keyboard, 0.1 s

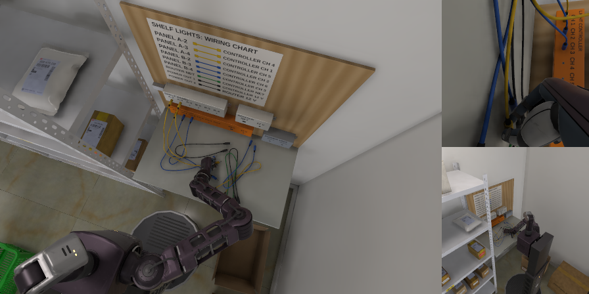R -21 1115 302, 63 71 31, -37 -7 92, 2, tips 11 28 105, 14 49 106, 6 37 56, -8 34 50, -17 33 45. Base. Camera 1977, 1 94 33, 100 -1 0

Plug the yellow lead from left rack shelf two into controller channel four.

> r2 x2
